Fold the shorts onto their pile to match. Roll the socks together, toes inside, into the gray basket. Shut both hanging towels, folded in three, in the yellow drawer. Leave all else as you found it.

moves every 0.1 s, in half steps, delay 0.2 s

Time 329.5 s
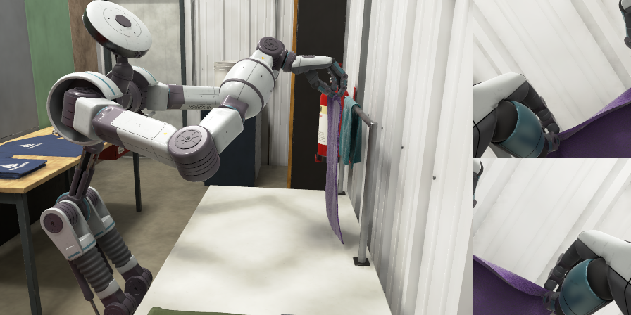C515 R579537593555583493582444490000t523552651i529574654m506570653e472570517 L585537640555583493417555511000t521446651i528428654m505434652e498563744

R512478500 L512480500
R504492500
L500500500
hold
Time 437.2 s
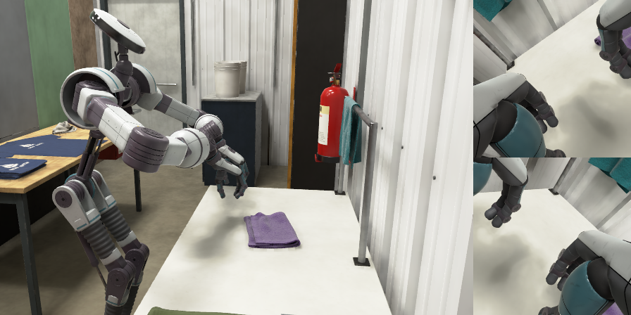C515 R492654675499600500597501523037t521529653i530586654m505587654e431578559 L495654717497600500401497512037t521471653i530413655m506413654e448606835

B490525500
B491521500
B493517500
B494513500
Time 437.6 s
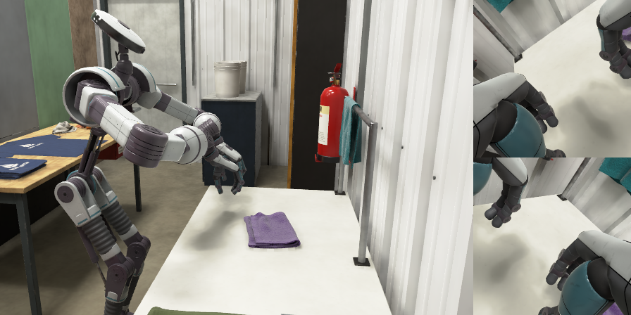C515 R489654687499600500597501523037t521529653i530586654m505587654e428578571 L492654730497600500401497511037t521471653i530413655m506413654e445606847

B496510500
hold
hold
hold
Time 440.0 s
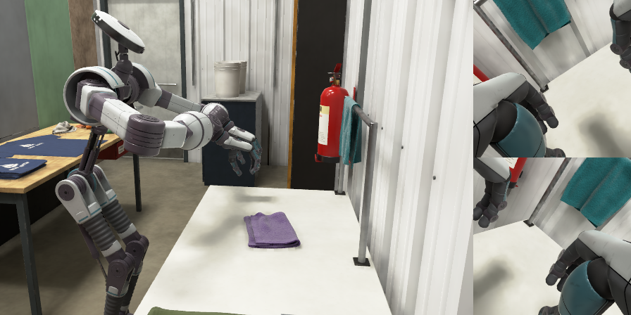C515 R510631686520598501597480511034t521530653i530585655m506585654e427570576 L515631732519598498403519512033t521469653i530415655m506415654e452599849

R568440483502510482500e512484508 L572442489498500480500
R570440483500510482500e514490510 L574438489496500480500
R574438483500510480500e516490512 L576438487496500480500
R574440483502510480500e518490514 L578438487496500480500
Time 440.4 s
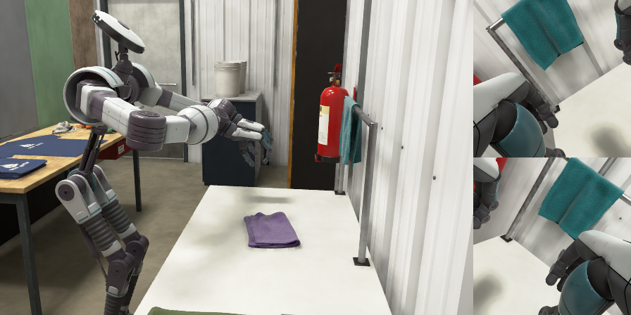C515 R524619683531595501595469504034t521530653i530585655m506585654e429567577 L529619730531595497406531512034t521469653i530415655m506415654e457596846

R576438485502508480500e520490514 L578438487498500480500
R576438485500506480500e520490514 L578438487498500480500
R576440485498506480500e520490516 L578440487498500480500
R576440485498504480500e520490518 L578440487496502480500
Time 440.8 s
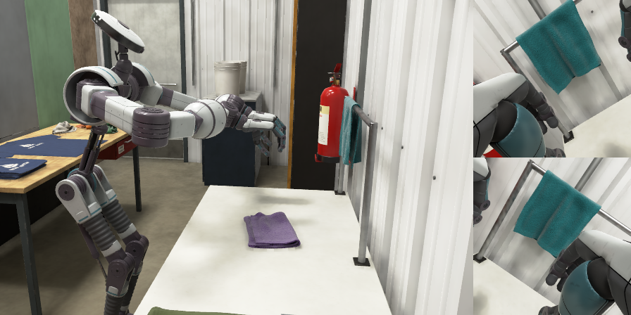C515 R540606680543590499590457498034t521530653i530585655m506585654e432564580 L545606727543590495410543511034t521469653i530415655m506415654e462592841

R574444487498504482500e522492518 L576442489496500482500
R572450487498504482500e522494518 L574448489496500482500
R572448487498504482500e522494520 L572448489498500482500
R570450487498504482500e520494520 L570448489498500482500
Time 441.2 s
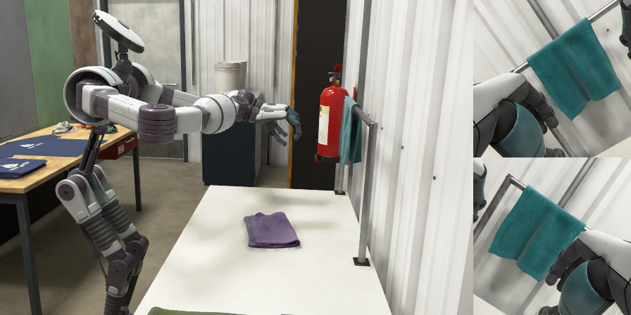C515 R555593677554584497584446496034t521530653i530585655m506585654e437562583 L562594724554584493416554510034t521469653i530415655m506415654e467589836

R564456489498504484500e520496520 L564452489498500484500
R560460489500504484500e520498520 L562458491498500484500
R558462491500502486500 L558462491498502486500
R556464491498502486500 L556464491498500486500
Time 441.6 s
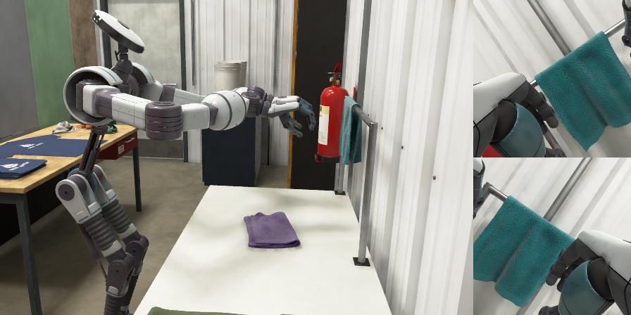C515 R570583674563577494577437494034t521530653i530585655m506585654e441561588 L576583722563578493423563510034t521469653i530415655m506415654e471586830

R552466493498502488500 L552466491498500486500e514492476
R548468493500504488500 L548468491498500488500e514490476
R546470493500502488500 L546468495498500488500e512490478
R544472495498502488500 L544470493498500490500e512494476
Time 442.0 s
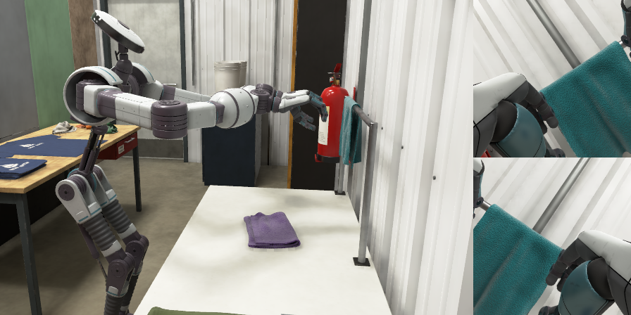C515 R582575672569572492571430493034t521530653i530585655m506585654e445560592 L588575720569572492429570509034t521469653i530415655m506415654e474585824

R544474493498502490500 L542474495498500490500e512494478
R540478495500502490500 L540476495498500490500
R526482496 L526482496
hold
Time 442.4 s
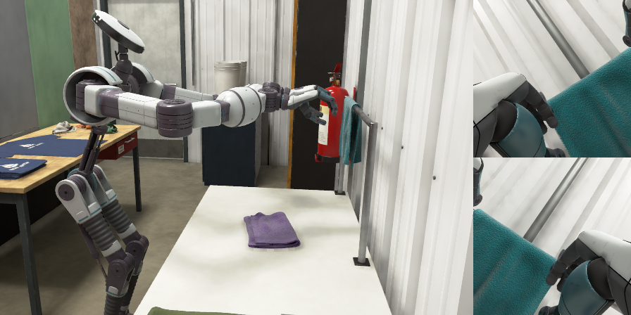C515 R591570670574566491566425493034t521530653i530585655m506585654e449560596 L597569718574567491434575508034t521469653i530415655m506415654e477583820

hold
hold
hold
hold
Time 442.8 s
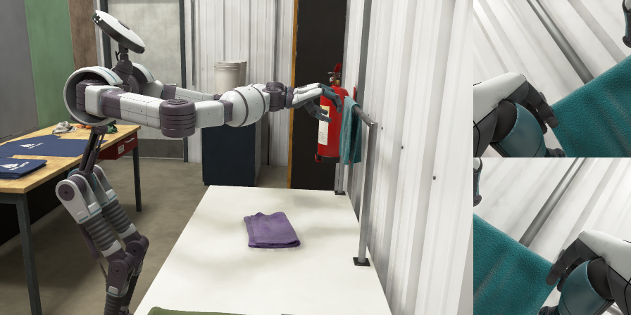C515 R595567670576564491564423492034t521530653i530585655m506585654e450560598 L601566718576564491436576508034t521469653i530415655m506415654e478582818

R502502500
R502502500
hold
hold
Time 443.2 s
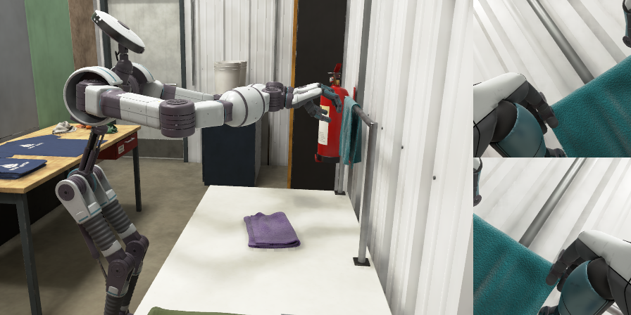C515 R595567670576564491564423492034t521530653i530585655m506585654e450561598 L601566718576564491436577508034t521469653i530415655m506415654e478582818

hold
R510502498e506494506 L512502498
R522504498e510494512 L522504496
R530502496e514496518 L530504496
R532500496e514498518 L532502496
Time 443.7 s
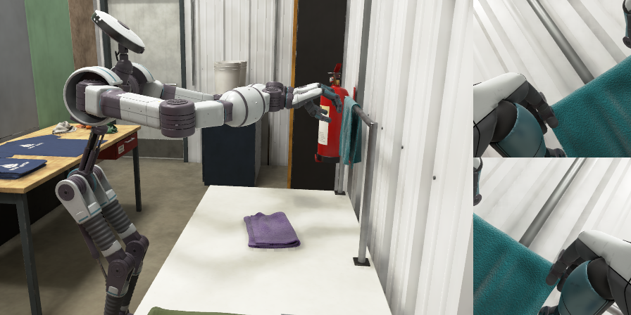C515 R595567670576564491564423492034t521530653i530585655m506585654e451560598 L601566718576564491436577508034t521469653i530415655m506415654e478582817

R528496494 L528498496
R522496496 L522496496
R518492498 L518492498
R514494498 L514494498
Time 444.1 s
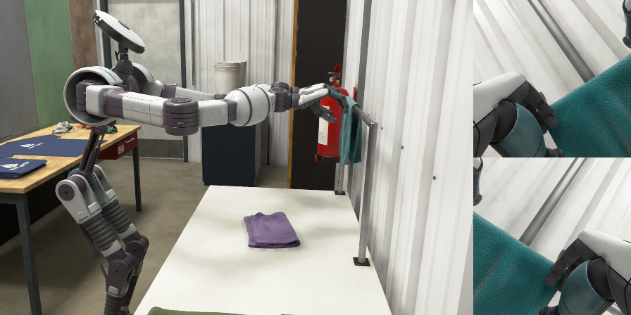C515 R601568669576564491564424492034t521530653i530585655m506585654e453560602 L607567717576565491436576508034t521469653i530415655m506415654e480581814

R510496498 L510498498
L506498498
R504496500 L502494500
R502498500m500501501 L502492500m500498501
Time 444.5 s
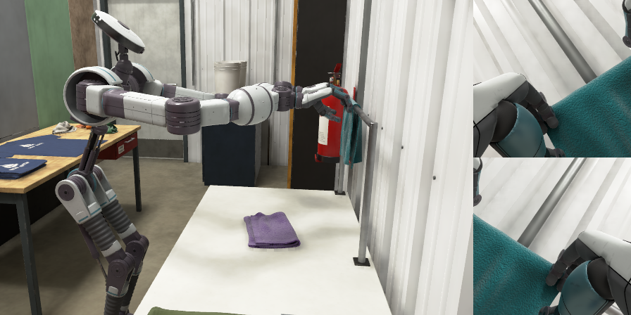C515 R604567669576564491564423492034t521530653i530585655m506585654e454559603 L610566717576564491436576508033t521469653i530415655m506416654e481580811

R502496500m500502501 L502490500
R500496500i500501500 L500490500m500498501
R500496500 L502490500i500499500
R500496500 L504490500m500498501
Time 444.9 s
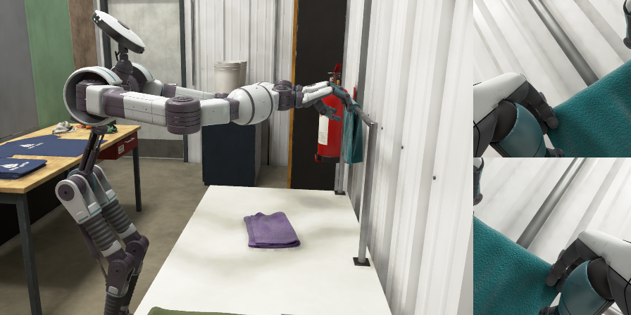C515 R604566669576564491564423492034t521530653i530584655m506584654e455559604 L610564716576564491436577508033t521469653i530416655m506416654e481580811

R500496500 L504490500
R502496500 L506490500
R502496500 L506492500m500498500e502488500
R502496500 L508492500
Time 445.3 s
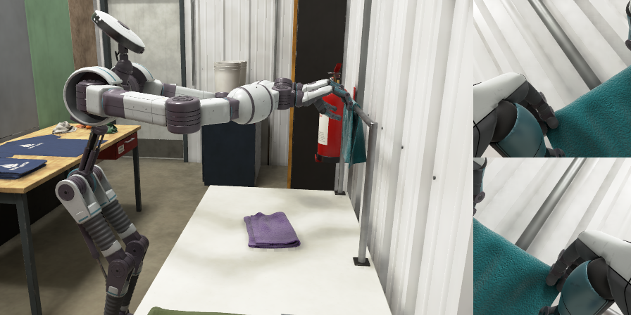C515 R604565669576564491564423492034t521530653i530585655m506585655e455559604 L610562716576564491436577508033t521469653i530416654m506415655e481579811

R502496500 L510494500i500498500
R502498500 L510496498
Rm499501500
L504500498
